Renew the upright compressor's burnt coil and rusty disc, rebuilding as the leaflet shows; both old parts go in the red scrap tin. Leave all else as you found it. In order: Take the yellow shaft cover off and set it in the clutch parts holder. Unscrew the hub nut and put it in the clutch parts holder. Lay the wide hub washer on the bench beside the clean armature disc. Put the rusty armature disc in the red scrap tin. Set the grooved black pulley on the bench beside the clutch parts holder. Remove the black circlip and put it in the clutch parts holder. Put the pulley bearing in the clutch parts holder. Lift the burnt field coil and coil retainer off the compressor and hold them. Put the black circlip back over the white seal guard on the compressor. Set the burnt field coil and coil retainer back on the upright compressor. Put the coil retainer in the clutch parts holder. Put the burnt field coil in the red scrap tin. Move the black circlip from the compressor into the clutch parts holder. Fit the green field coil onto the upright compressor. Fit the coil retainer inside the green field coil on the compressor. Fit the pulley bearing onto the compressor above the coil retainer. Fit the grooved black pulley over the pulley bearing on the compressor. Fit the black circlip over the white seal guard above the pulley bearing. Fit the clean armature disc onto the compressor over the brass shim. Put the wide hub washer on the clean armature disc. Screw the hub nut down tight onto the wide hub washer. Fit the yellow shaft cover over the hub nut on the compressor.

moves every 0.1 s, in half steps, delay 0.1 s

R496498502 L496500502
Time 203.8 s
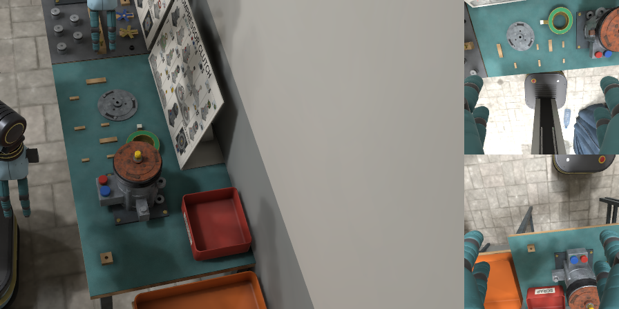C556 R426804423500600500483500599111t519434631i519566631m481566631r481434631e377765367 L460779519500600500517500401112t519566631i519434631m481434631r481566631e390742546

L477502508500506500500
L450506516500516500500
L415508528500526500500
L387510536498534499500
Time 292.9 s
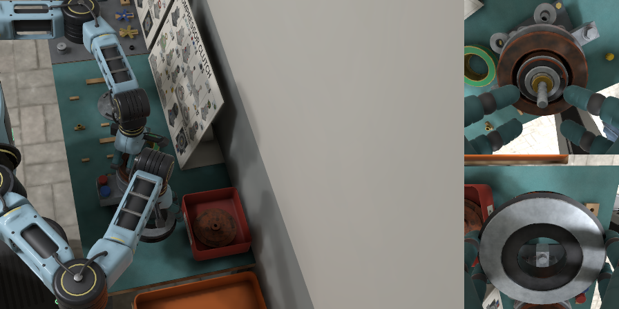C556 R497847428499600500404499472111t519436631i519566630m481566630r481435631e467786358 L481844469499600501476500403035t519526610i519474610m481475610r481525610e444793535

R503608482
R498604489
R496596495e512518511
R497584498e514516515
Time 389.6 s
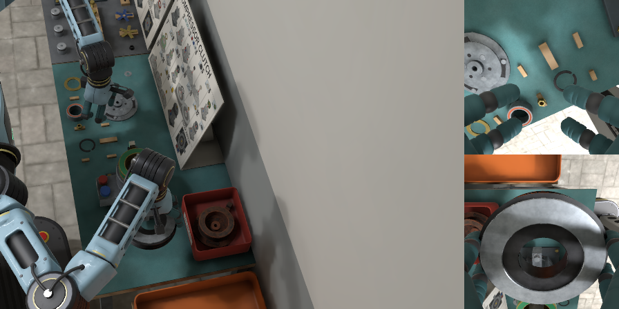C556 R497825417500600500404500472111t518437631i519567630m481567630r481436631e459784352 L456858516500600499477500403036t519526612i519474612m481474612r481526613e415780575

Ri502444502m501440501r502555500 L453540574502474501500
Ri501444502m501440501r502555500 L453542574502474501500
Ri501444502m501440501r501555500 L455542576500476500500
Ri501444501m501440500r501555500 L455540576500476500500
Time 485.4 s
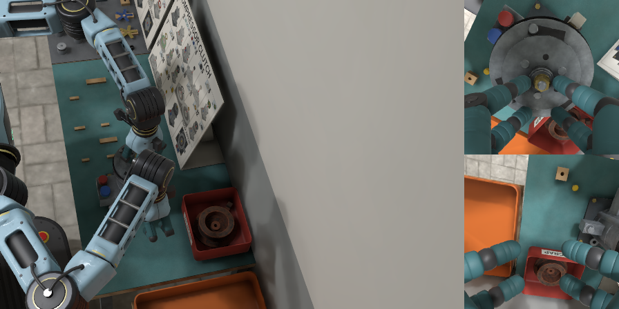C556 R497826417500600500456500590032t519476609i519524609m481524610r481476609e459783352 L490835465500600500553500585021t519518631i519482631m481482631r481518631e444779527

L501498523500366500500e495484514
L499498516500406500500e497488508
L496500509500452500500
hold
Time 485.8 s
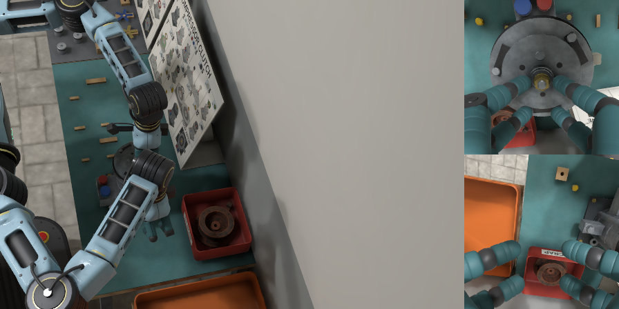C556 R497826417500600500456500590032t519476609i519524609m481524610r481476609e459783352 L490835468500600500485500599021t519518631i519482631m481482631r481518631e444776529

hold
hold
L499496502500494500500t500494500i500505500m500505500r500495500
L498496503500486500500
Lt500494500i500505500r500495500
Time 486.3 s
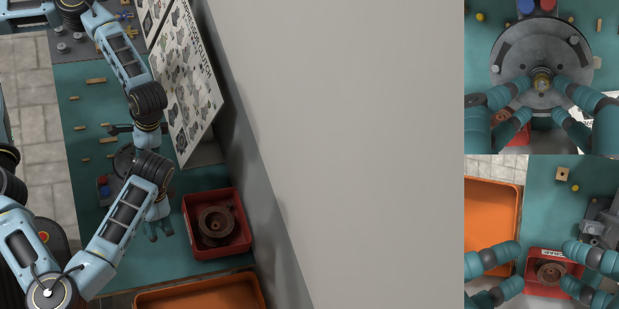C556 R497826417500600500456500590032t519476609i519524609m481524610r481476609e459783352 L490835468500600500481500598019t519517631i519482631m481483631r481517631e444776529

Lt500499500i500505500m500505500r500495500
Li500501500m500505500r500495500
L497498500500502500500m500505500r500495500
Lm500505500r500495500
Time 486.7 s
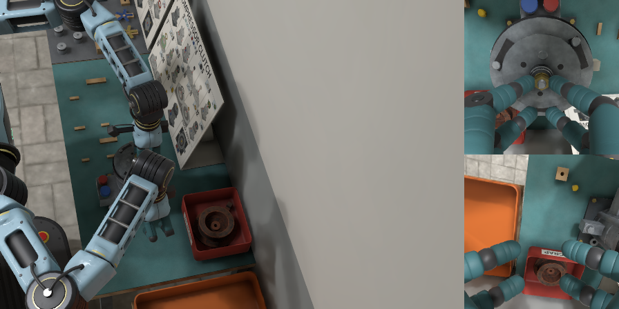C556 R497826417500600500456500590032t519476609i519524609m481524610r481476609e459783352 L490835469500600500476500597012t519514632i519486632m481490631r481511631e444775529

Lm500505500r500495500
L497500500t500497499i500503499m500501499r500499499
L497500500500502500500t500491496i500512495m500509495r500491495
L497500500500506500500t500485493i500521490m500518489r500482489
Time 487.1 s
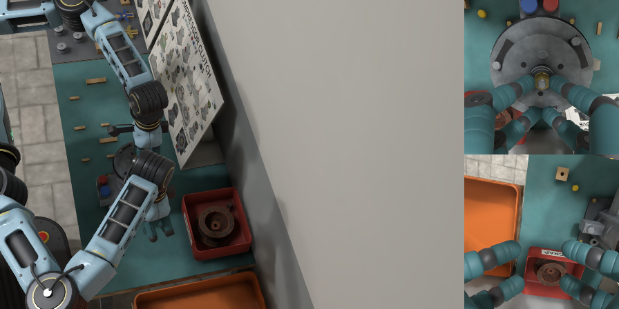C556 R497826417500600500456500590032t519476609i519524609m481524610r481476609e459783352 L491835469500600500477500597011t519514631i519486631m481493631r481507631e444775529

L498498499500514500500t500482491i500526486m500523486r500477486
L498498496498530499500t500484492i500525487
L497498493498550499500
L496498488500584500500m500521488
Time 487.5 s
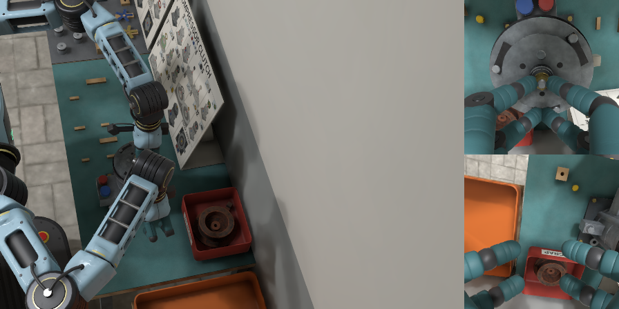C556 R497826417500600500456500590032t519476609i519524609m481524610r481476609e459783352 L491835468500600500493500600007t519512630i519489630m481495629r481505630e444776529

L493498483500612500500
L489498480500630500500
L485498482498636499500
L481498485498636499500
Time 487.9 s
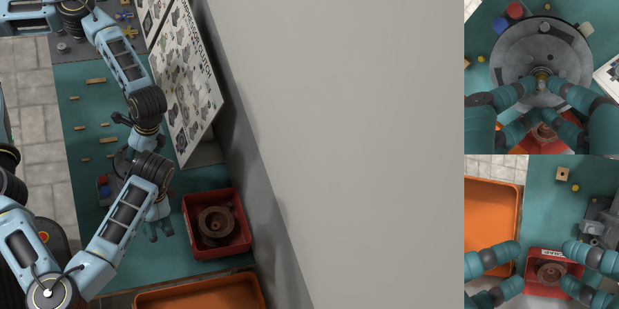C556 R497826417500600500456500590032t519476609i519524609m481524610r481476609e459783352 L490835464500600500561500579007t519512630i519488631m481495629r481505630e444778527

L478500490501638498500
L477500494501638498500
L475500497500638500500
L476498503500638500500
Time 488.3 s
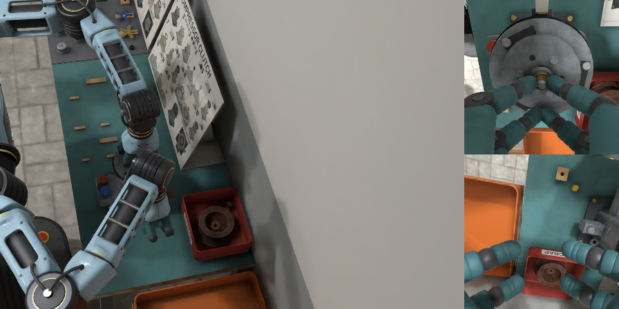C556 R497826417500600500456500590032t519476609i519524609m481524610r481476609e459783352 L487835463500600500598500518007t519512630i519488631m481495629r481505630e445779527

L477498508500638500500
L479500512500638500500
L481498516500638500500
L485498519500638500500
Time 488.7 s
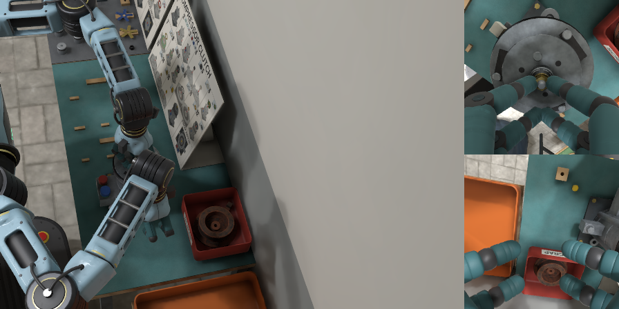C556 R496826417500600500456500590032t519476609i519524609m481524610r481476609e459783352 L482835464500600500572500430007t519511630i519488631m481495629r481505630e444780531

L488500521500638500500
L494500523500636500500
L498500523500636500500
L503498524500638500500
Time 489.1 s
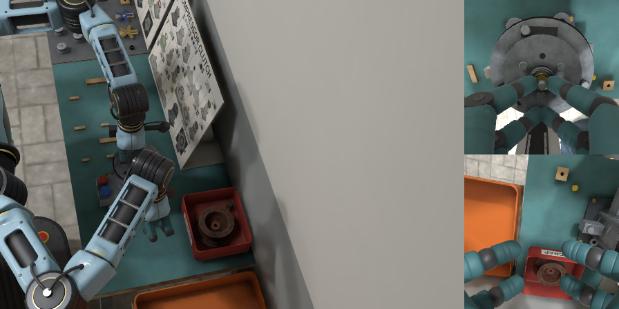C556 R497826417500600500456500590032t519476609i519524609m481524610r481476609e459783352 L481835467500600500507500400007t519512630i519488631m481495629r481505630e444781533

L507500522500638500500
L511500520499638502500
L515500518499638502500
L518500513500638500500
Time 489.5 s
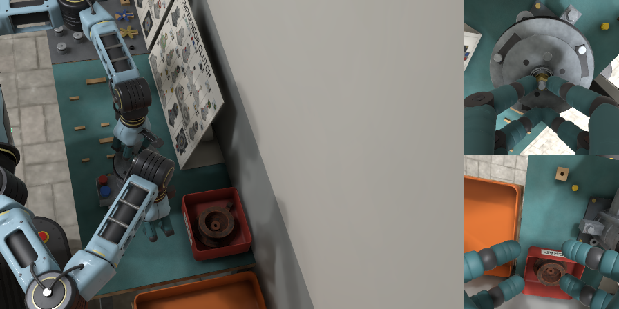C556 R497826417500600500456500590032t519476609i519524609m481524610r481476609e459783352 L482835471500600500430500428007t519512630i519488631m481495629r481505630e443782536

L520500509498638499500
L521500505498638499500
L519500501500630500500
L513500499500590500500
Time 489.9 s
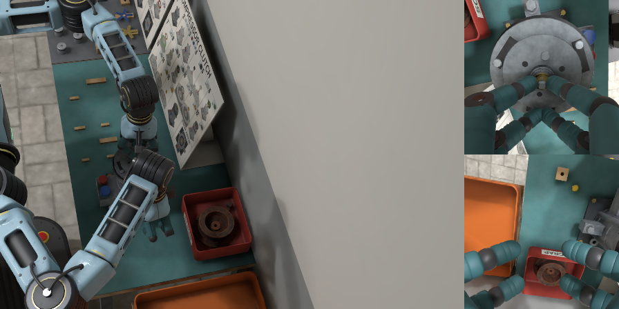C556 R497826417500600500456500590032t519476609i519524609m481524610r481476609e459783352 L486835472500600500400500504007t519512630i519489631m481495629r481505630e443784536

L506500499500546500500
hold
hold
hold
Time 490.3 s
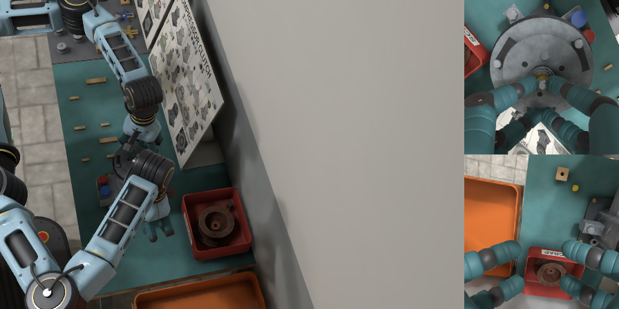C556 R497826417500600500456500590032t519476609i519524609m481524610r481476609e459783352 L487835472499600500406500534007t519512630i519489631m481495629r481505630e444784535

L497500500501496498500t499488495i500519490m500516491r500484491
L494500501501486498500t500496499i500507498m500506498r500494498
L489500502500448500500t500501500i500499500m500499500r500501500
L482500502500404500500t500503500i500497500m500497500r500503500
L476500500500372500500t500505500i500495500m500495500r500505500
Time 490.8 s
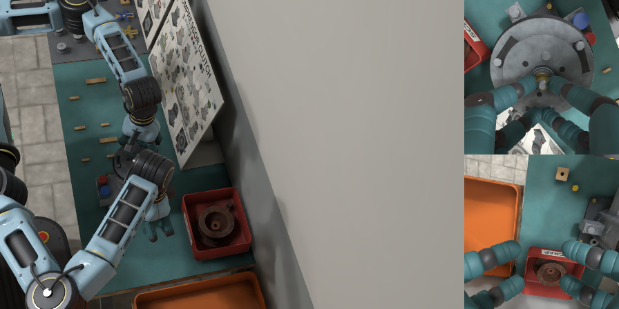C556 R497826417500600500456500590032t519476609i519524609m481524610r481476609e459783352 L487835472500600500401500516010t519514631i519487631m481493630r481507630e443784536

L475500497500360500500t500506500i500494500m500491500r500509500
L476500493500358500500t500506500i500494500m500491501r500509501
L479498488500358500500t500501500i500498500m500493501
L481498485500358500500
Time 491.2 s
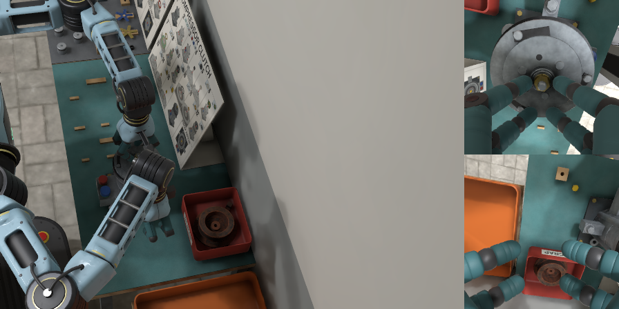C556 R497826417500600500456500590032t519476609i519524609m481524610r481476609e459783352 L483835471500600500422500437023t519520631i519481631m481485630r481515631e443783537

L487498481500358500500m500497500r500502500
L492500480500358500500m500498500
L498500479500358500500r500501500
L502500480500358500500
